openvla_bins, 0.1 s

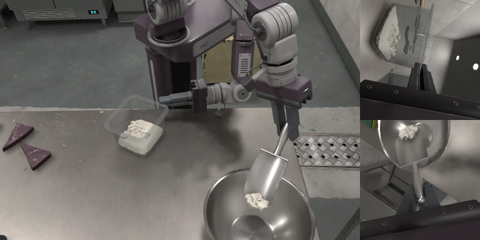R 252 28 744, 28 80 53, -60 -28 75, 21. L -56 -60 1052, -99 15 -8, -4 -68 -73, 4. Camera 842, -5 -68 -73

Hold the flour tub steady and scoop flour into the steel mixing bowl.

121 127 123 133 140 120 28 128 128 128 128 128 128 11
